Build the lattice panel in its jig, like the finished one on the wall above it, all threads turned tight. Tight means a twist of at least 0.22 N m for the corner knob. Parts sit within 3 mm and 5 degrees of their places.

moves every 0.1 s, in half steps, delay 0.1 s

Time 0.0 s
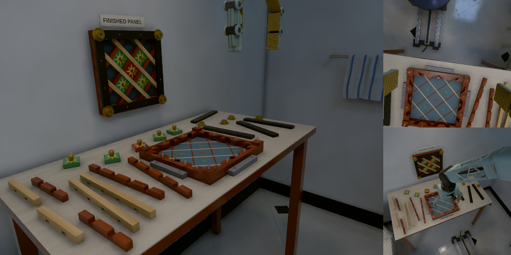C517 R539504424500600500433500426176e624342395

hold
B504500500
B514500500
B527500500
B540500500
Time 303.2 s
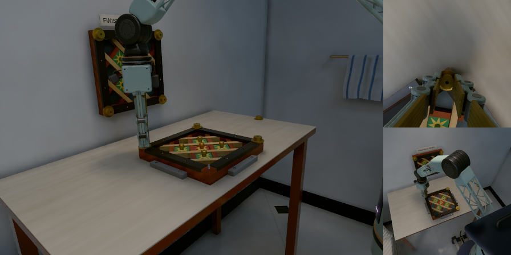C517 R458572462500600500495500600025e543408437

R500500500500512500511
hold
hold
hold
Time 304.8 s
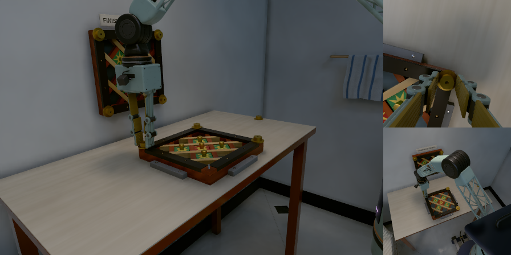C517 R458572462500600500414500551036e543408437

R500500500500414500500
R500500500500414500500
R500500500500416500500
R500500500500416500500
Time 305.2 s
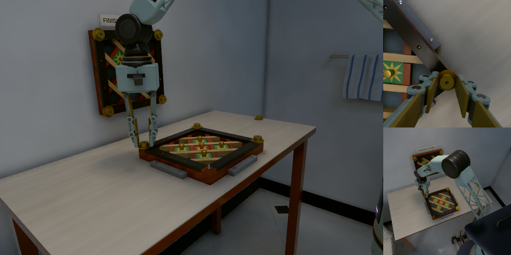C517 R458572462500600500400500491036e543408437

R500500500500414500500
R500500500500414500500
R500500500500416500500
R500500500500416500500
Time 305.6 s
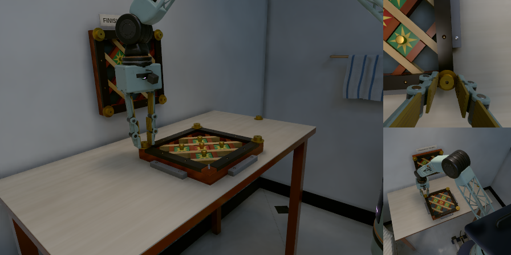C517 R458572462500600500425500434036e543408437

R500500500500414500500
R500500500500414500500
R500500500500416500500
R500500500500416500500
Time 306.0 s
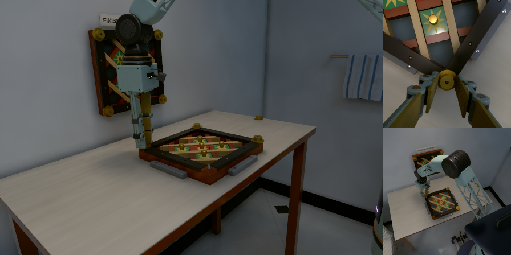C517 R458572462500600500470500405036e543408437

R500500500500414500500
R500500500500414500500
R500500500502416501500
R500500500502416501500
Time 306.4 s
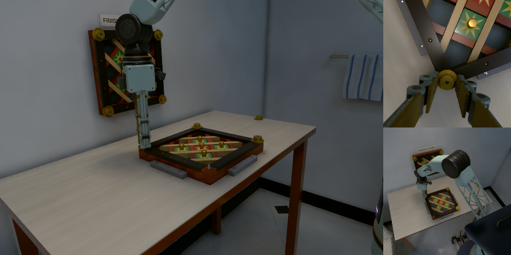C517 R458572462500600499538500408036e543408437

R500500500500416500500
R500500500500414500500
R500500500500414500500
R500500500500414500500
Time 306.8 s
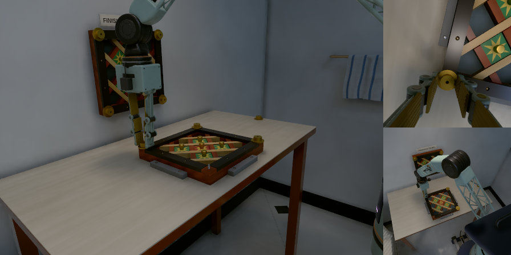C517 R458572462500600500580500440036e543408437

R500500500500416500500
R500500500500416500500
R500500500500416500500
R500502500500414500500
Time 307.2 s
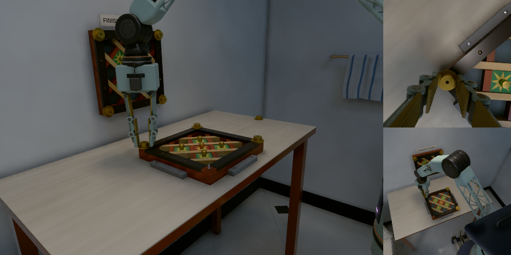C517 R458572462500600500600500499036e543408437

R500500500500420500500
R500500500500440500500
R500500500500464500464
R500500500500484500500
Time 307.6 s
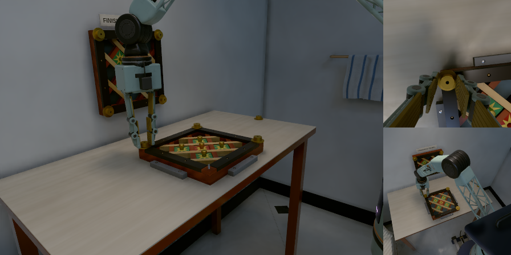C517 R458572462500600500584500555036e543408437

hold
hold
hold
hold
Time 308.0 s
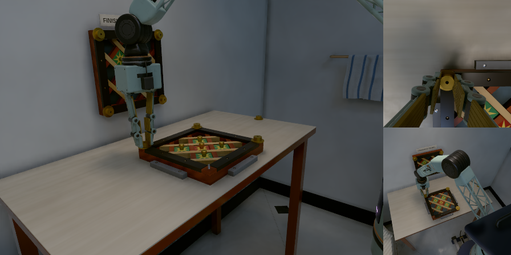C517 R458572462500600500577500564025e543408437

hold
hold
R500500500500534500500
R500500500500568500500
R500500500500584500500
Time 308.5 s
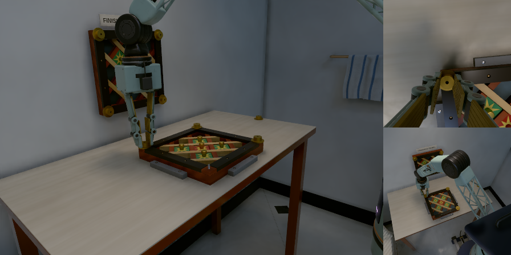C517 R458572462500600500586500551025e543408437

R500500500500584500500
R500500500500584500500
R500500500500584500500
R500500500500584500500
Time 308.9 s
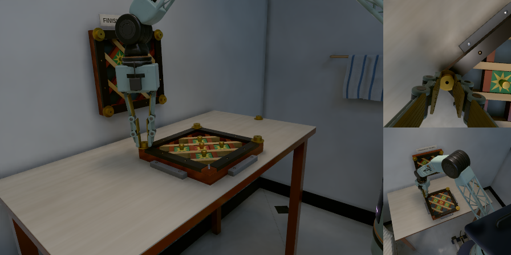C517 R458572462500600500600500492025e543408437

R500500500500584500500
R500500500500584500500
R500500500500584500500
R500500500500584500500
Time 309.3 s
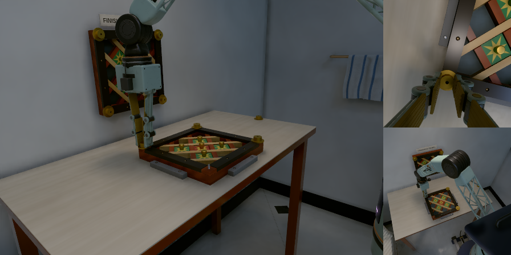C517 R459572462500600500581500442025e543408437

R500500500500584500500
R500500500500584500500
R500500500500584500500
R500500500500584500500
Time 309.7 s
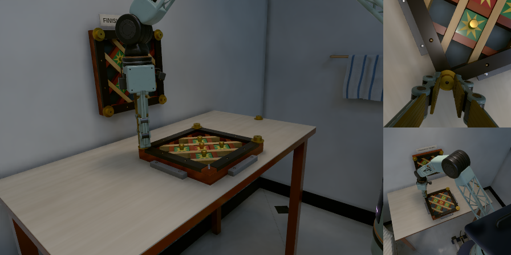C517 R459572462500600500533500405025e543408437

R500500500500584500500
R500500500500584500500
R500500500500584500500
R500500500500582500500
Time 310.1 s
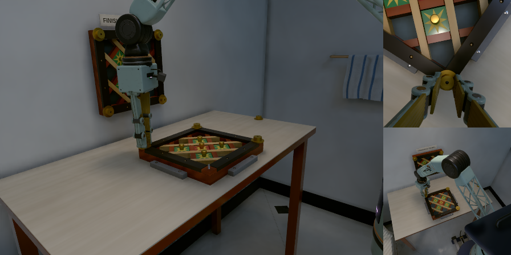C517 R459572462500600500465500406025e543408437

R500500500500584500500
R500500500500584500500
R500500500500584500500
R500500500500584500500
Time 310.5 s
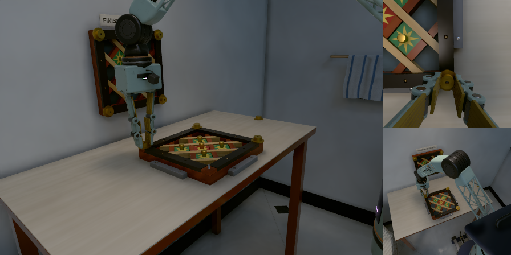C517 R458572462500600500418500443025e543408437

R500500500500584500500
R500500500500584500500
R500500500500584500500
R500500500500584500500
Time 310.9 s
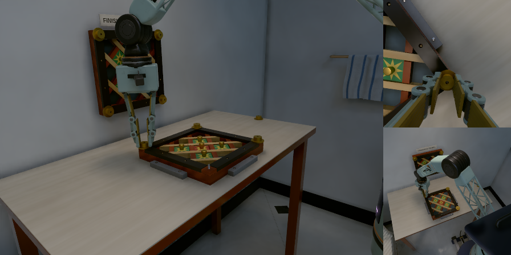C517 R458572462500600500400500494025e543408437

R500500500500584500500
R500500500500584500500
R500500500500584500500
R500500500500580500500
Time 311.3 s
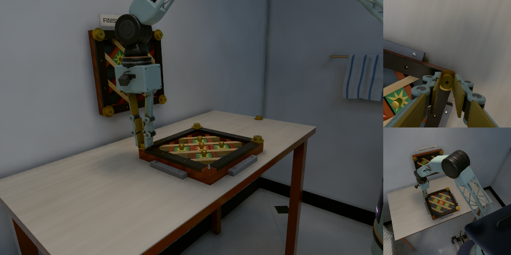C517 R458572462500600500419500559025e543408437

R500500500500566500500
R500500500500546500500
R500500500500524500500
R500500500500510500500
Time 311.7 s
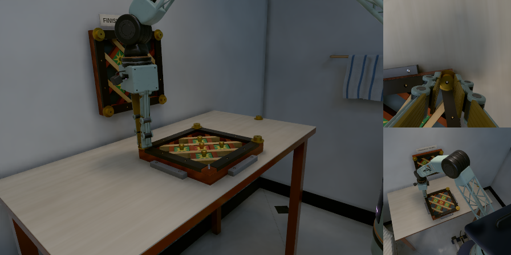C517 R458572462500600500447500585025e543408437

hold
hold
R500500500500504500510
R500500500500504500507
hold
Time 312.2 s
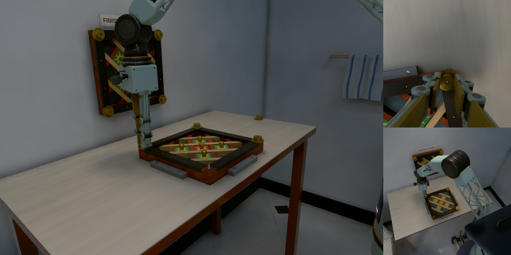C517 R458572462500600500450500586025e543408437

hold
hold
hold
R500500500500500500468
hold
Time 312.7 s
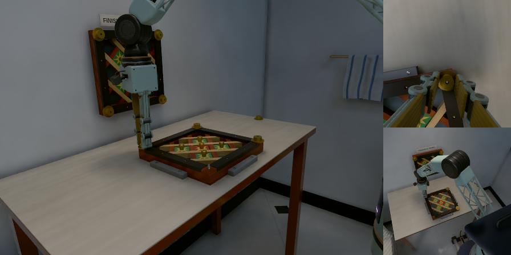C517 R458572462500600500451500587032e543408437

hold
hold
R500500500500504500500
R500500500500518500500
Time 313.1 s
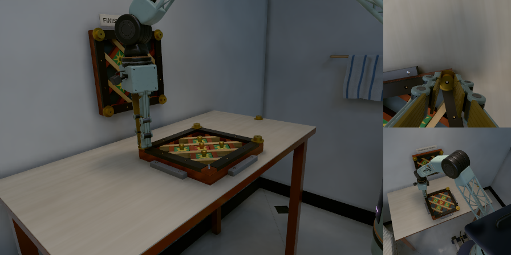C517 R458572462500600500451500587025e543408437

R500500500500532500500
R500500500500538500500
R500500500500538500500
R500500500500538500500
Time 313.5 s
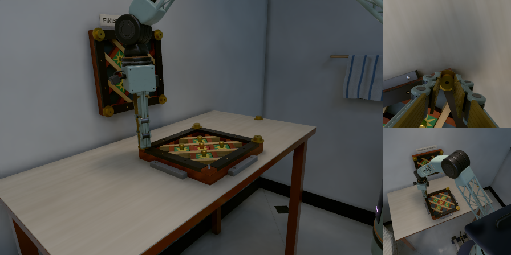C517 R458572462500600500466500594025e543408437

R500500500500540500500
R500500500500540500500
R500500500500538500500
R500500500500534500500
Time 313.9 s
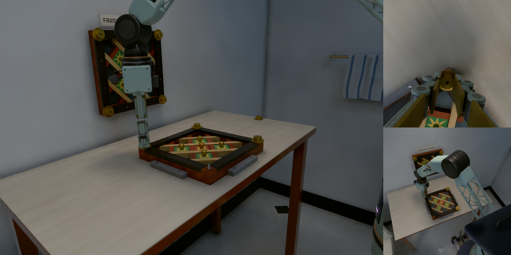C517 R458572462500600500490500600026e543408437

R500500500500526500500
R500500500500516500500
hold
hold
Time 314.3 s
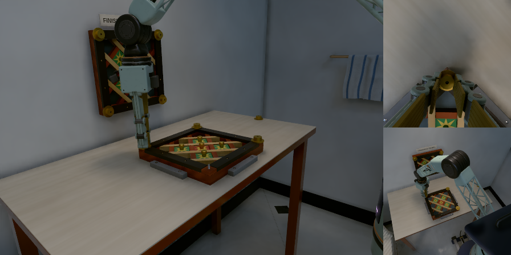C517 R458572462500600500507500600027e542408437

R500500500499502502511
hold
R500500500500502500500
hold
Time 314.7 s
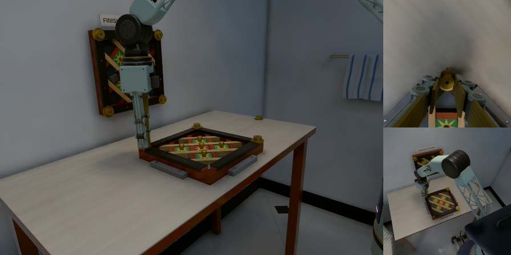C517 R458572462500600500508500600031e543408437

hold
hold
R507476505500498500500
R516454513500492500508
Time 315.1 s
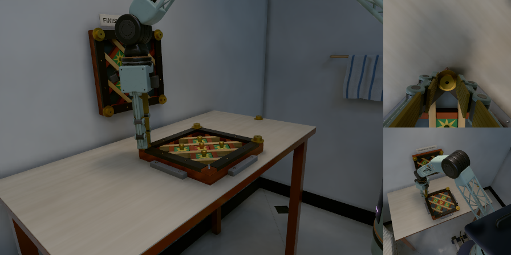C517 R459572462500600500508500600038e543408437

R539448536500478500500
R561466557500464500500
R577484570498456499500
R581492574498452499500
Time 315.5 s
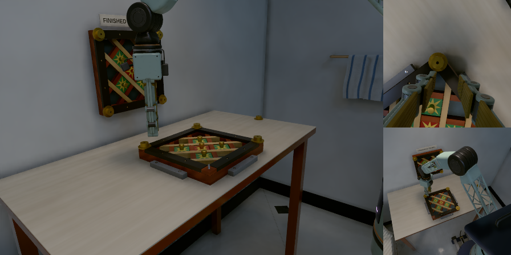C517 R466564468500600501493499600046e551402440

R580500576501452498500
R581500574501452498500
R581500574502452496500
R580500576502452496500
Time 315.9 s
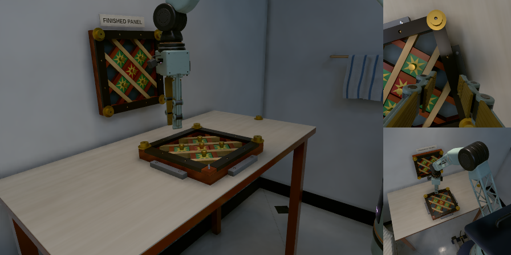C517 R485563486499600499456500590046e561396448

R581500574502454496500
R581500574503454497500
R581500574503452497500
R581500574503452499500
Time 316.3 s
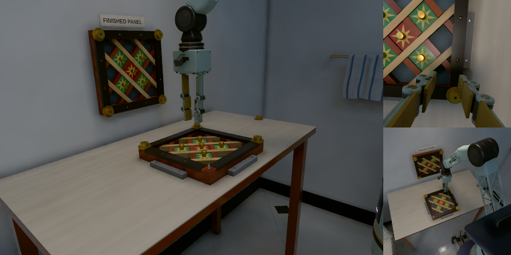C517 R502563501499600499428500569046e570393457

R583502575502452496500
R581500574502452496500
R579500573502452496500
R581500574503452497500
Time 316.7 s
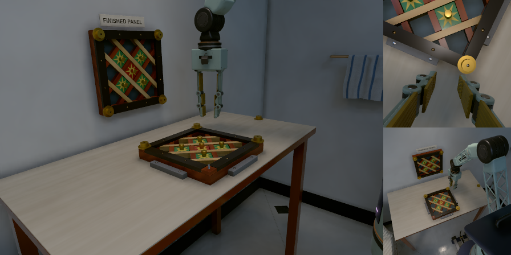C517 R517563515499600499410499544046e580391466

R581500574503454497500
R580498576503454497500
R580500576502452496500
R581500574502452496500
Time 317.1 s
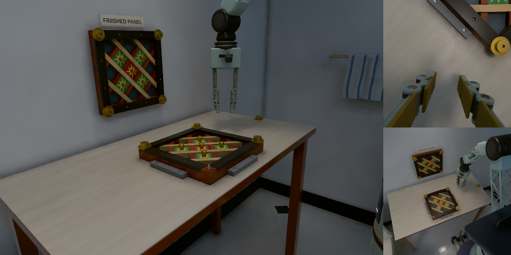C517 R534563530499600499401499511046e589390474

R579500573503452499500
R579500575503452499500
R580500576503452497500
R580500576503454497500
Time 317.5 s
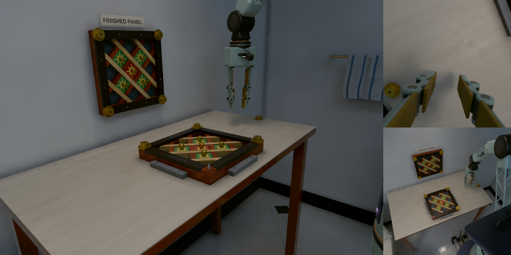C517 R553563548499600499404498471046e599390483

R581498574503454497500
R581502574503454497500
R579506573503454497500
R575512569503456497500
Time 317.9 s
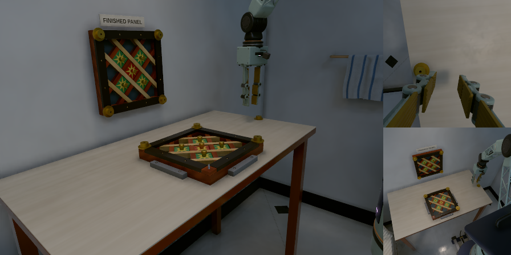C517 R568562561499600499417498444046e608392491

R553524549502468496500
R529532530503482497500
R510526513
hold
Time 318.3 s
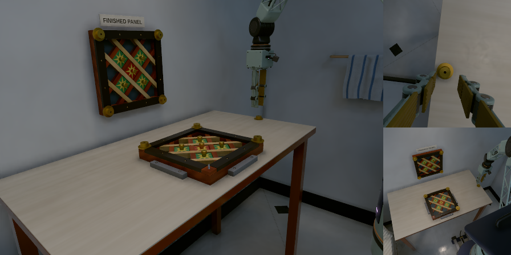C517 R580568572499600499433499425046e613396499

hold
R498498499501500498500
hold
hold
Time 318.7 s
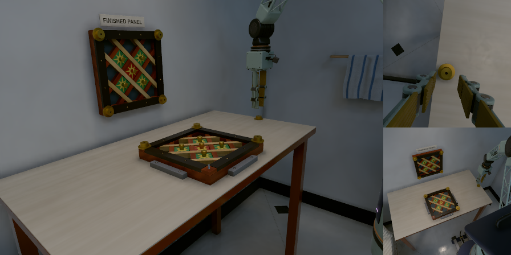C517 R580568572500600500433500426046e613396500

R503520499
R505538498
R505552498
R505550498
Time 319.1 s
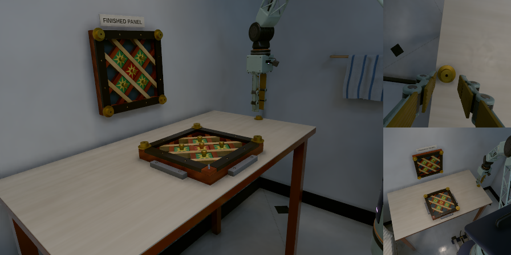C517 R581572572500600500433500426046e612398502

R503546499
R500534500
R500518500
hold
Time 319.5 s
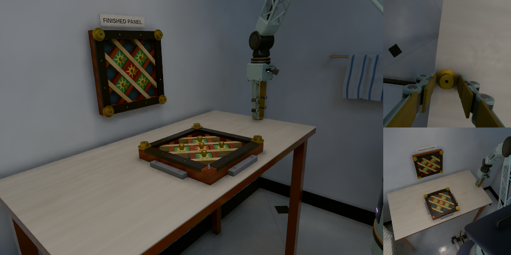C517 R581582572500600500433500426046e610403507

hold
R500500500500500500460
R500500500500500500460
R500500500500500500460
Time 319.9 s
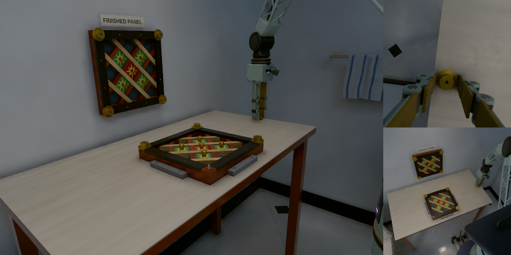C517 R581582572500600500433500426044e610403507

R500500500500500500462
hold
hold
hold
